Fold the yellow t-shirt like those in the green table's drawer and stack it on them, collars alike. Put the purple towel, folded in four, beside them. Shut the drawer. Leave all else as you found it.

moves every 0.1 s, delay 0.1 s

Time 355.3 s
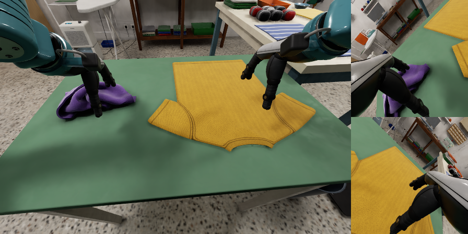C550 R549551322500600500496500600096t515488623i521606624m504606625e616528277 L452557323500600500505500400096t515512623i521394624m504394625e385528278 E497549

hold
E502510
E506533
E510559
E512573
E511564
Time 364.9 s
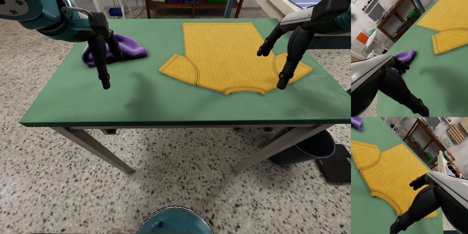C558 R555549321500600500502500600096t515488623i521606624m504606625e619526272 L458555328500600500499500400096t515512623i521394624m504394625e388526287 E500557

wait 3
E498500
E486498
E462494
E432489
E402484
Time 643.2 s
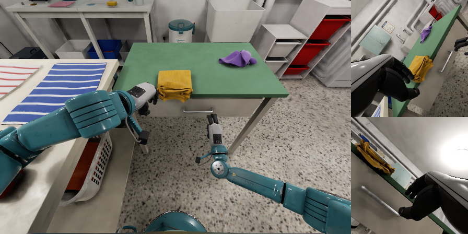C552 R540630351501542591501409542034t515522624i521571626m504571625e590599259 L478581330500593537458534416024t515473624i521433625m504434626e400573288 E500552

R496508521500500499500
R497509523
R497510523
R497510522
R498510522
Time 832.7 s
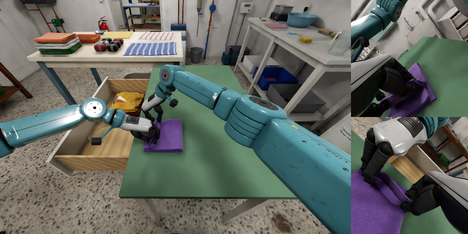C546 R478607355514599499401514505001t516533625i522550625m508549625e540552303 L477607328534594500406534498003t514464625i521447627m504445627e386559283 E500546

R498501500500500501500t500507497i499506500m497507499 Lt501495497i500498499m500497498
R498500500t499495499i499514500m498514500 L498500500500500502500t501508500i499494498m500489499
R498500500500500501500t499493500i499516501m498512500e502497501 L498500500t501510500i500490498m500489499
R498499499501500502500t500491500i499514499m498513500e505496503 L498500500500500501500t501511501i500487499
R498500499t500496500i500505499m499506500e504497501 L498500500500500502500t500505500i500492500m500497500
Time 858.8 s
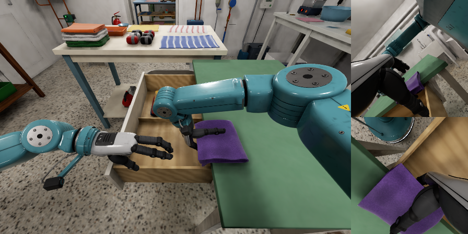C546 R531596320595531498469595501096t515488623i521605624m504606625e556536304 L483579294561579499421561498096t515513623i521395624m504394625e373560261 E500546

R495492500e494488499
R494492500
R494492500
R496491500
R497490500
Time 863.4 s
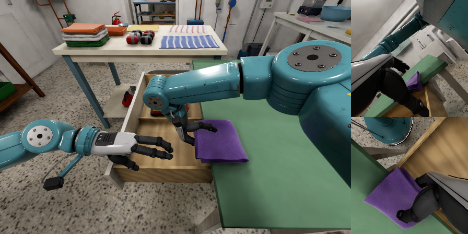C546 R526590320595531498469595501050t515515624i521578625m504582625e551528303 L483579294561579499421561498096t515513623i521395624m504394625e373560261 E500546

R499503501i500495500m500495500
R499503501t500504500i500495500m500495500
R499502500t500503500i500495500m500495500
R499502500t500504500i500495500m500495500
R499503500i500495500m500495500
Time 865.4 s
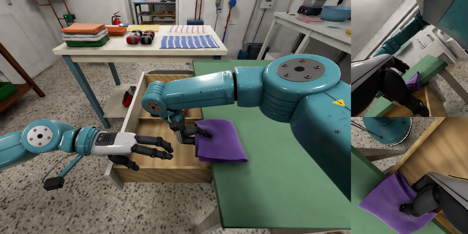C546 R525594320595531498469595501010t516528625i522553626m504553626e550533303 L483580294561579499421561498096t515513623i521395624m504394625e373560261 E500546

Rt500516496i499490496m500495497
Rt502528491i498485493m500493495
Rt503537486i498480490m501490493
Rm501490495
Rt504534487m501490495
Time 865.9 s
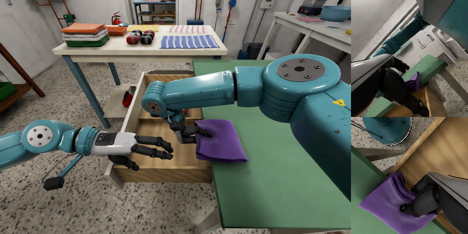C546 R525594320595531498469595501006t515530625i520550626m504551625e550533303 L483580294561579499421561498096t515513623i521395624m504394625e373560261 E500546

hold
Ri498478490
Rt503533487m502489494
hold
Rm501488494
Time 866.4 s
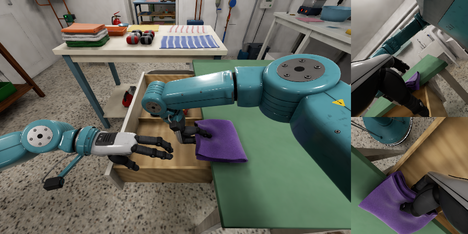C546 R525594320595531498469595501005t516531625i522550626m506551626e550533303 L483580294561579499421561498096t515513623i521395624m504394625e373560261 E500546

hold
hold
hold
Rm496489494
hold
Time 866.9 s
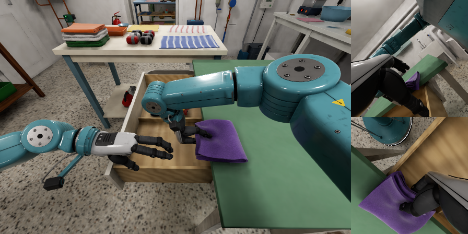C546 R525594320595531498469595501005t516531625i522550626m507551626e550533303 L483580294561579499421561498096t515513623i521395624m504394625e373560261 E500546

R500496500500500501500
R500491500500500504500m502488494
R501486500500500507500t503534486i497478489
R501482500500500508500
R500480501500500509500
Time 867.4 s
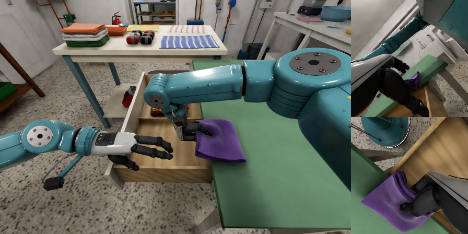C546 R525588320592539499461592501005t515531625i521551626m502550626e555529303 L483580294561579499421561498096t515513623i521395624m504394625e373560261 E500546

R499480502500500510500
R499482503500501510500
R499483503500501510500
R499485503500500511500
R498485503500500512500
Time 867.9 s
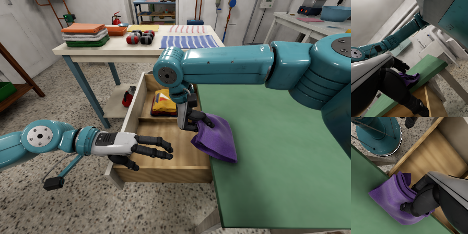C546 R524579322583556499444583502005t515531625i521551626m502551626e564524302 L483580294561579499421561498096t515513623i521395624m504394625e373560261 E500546

R498485504500500511500
R497485505500500511500
R496486505500500511500
R496487506500500511500e512495497
R494488508500500512500e509497498
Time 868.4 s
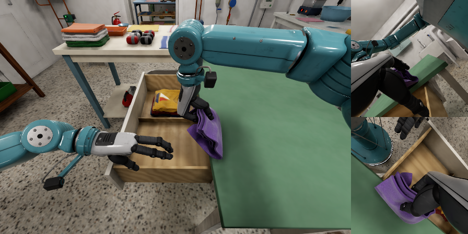C546 R521572324569573499427569502005t515531625i521551626m502551627e571522301 L483580294561579499421561498096t515513623i521395624m504394625e373560261 E500546

R492488510500500512500e506499499
R491489512500500511500e502500500
R489491513500500511500
R489494513500500511500
R490497514500500510500
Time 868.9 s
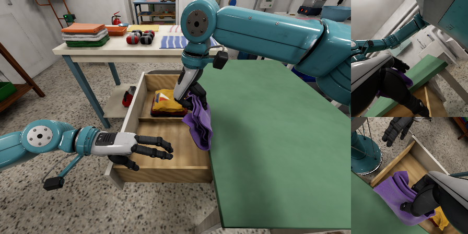C546 R516567331552585499415552502005t515532625i521551626m502551627e573523301 L483580294561579499421561498096t515513623i521395624m504394625e373560261 E500546

R490501515500500508500
R490505514500500505500
R491509514500500504500
R493512514501500504500
R494514512501500503500
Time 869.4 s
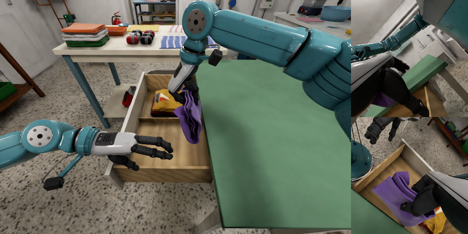C546 R511571339543590499410543502005t515532625i521552626m502551627e569527302 L483580294561579499421561498096t515513623i521395624m504394625e373560261 E500546

R495516509500500502500
R497517506
R498518503501500501500
R499519502
R500520500e503507500
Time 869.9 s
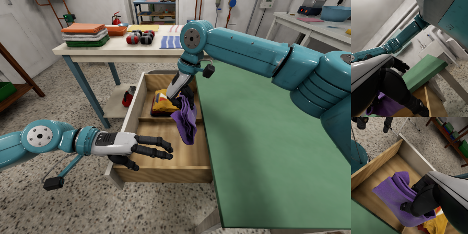C546 R509580342541591499409541502005t515532625i521552626m502551627e568532303 L483580294561579499421561498096t515513623i521395624m504394625e373560261 E500546

R500519500
R500519500
R500520500
R500519500
R500516500
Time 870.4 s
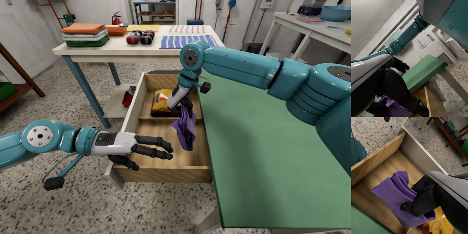C546 R509591342541591499409541502005t515532625i521552626m502551627e569537303 L483580294561579499421561498096t515513623i521395624m504394625e373560261 E500546

R500511500
R500506500
hold
R500501500
hold
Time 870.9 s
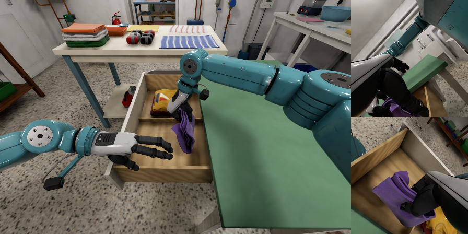C546 R509595342541591499409541502005t515532625i521552626m502551627e569539303 L483580294561579499421561498096t515513623i521395624m504394625e373560261 E500546

hold
hold
hold
hold
hold
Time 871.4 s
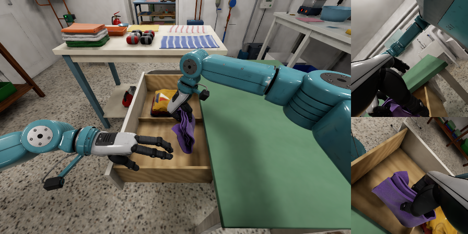C546 R509595342541591499409541502005t515532625i521552626m502551627e569539303 L483580294561579499421561498096t515513623i521395624m504394625e373560261 E500546

hold
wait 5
R500503500
R500506500
R499509500
R499511500
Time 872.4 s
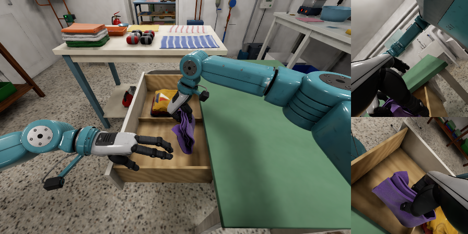C546 R509596342541591499409541502005t515532625i521552626m502551627e568540303 L483580294561579499421561498096t515513623i521395624m504394625e373560261 E500546

R499513500500499501500
R499513500
R500512500
R500512500
R499513500
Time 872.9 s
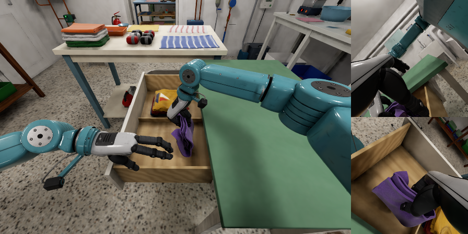C546 R508603342540591500409540501005t515532625i521552626m502551627e568544303 L483580294561579499421561498096t515513623i521395624m504394625e373560261 E500546

R498513500
R497512500e495502501
R495510500499500499500
R492508500
R490508499500500499500
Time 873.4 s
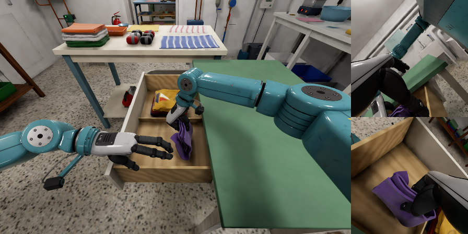C546 R507609342541591499409541501005t515532625i521552626m502551627e564547303 L483580294561579499421561498096t515513623i521395624m504394625e373560261 E500546

R489507500501500498500
R488506500
R489506500500500499500
R490507500500500498500
R489507500
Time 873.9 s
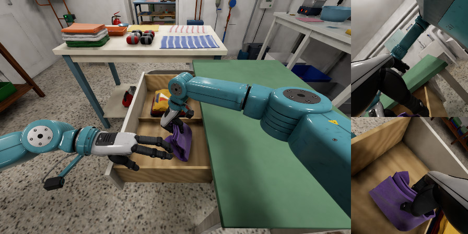C546 R501613342544590499410544501005t515532625i521552626m502551627e556548303 L483580294561579499421561498096t515513623i521395624m504394625e373560261 E500546

R489507500500500498500
R490508500
R490508500500500499500
R490508500501500499500
R490508500501500498500
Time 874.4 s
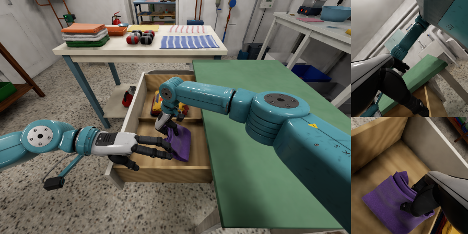C546 R495617342547588499412547501005t515532625i521552626m502551627e548551302 L483580294561579499421561498096t515513623i521395624m504394625e373560261 E500546

R490508500
R491508500500500499500e484509496
R493506500500500499500e487508496
R495504500
hold
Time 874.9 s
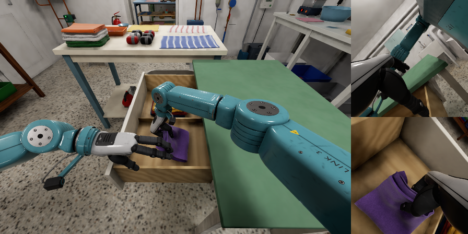C546 R491621342549587499413549501005t515532625i521551626m502551627e541554300 L483580294561579499421561498096t515513623i521395624m504394625e373560261 E500546

hold
R500500500
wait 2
R498501499500499500500
R496502498500498500500
R494503497500497500500
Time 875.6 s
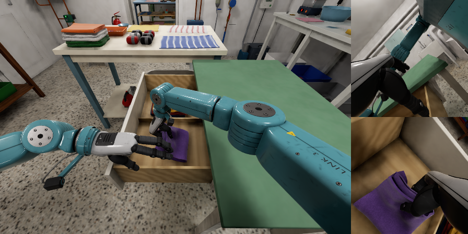C546 R490622342549587500413549500005t515532625i521551626m502551627e540554300 L483580294561579499421561498096t515513623i521395624m504394625e373560261 E500546

R494504496500496500500
R494505496500496501500
R494505497500496501500
R494506497500497501500
R495507498
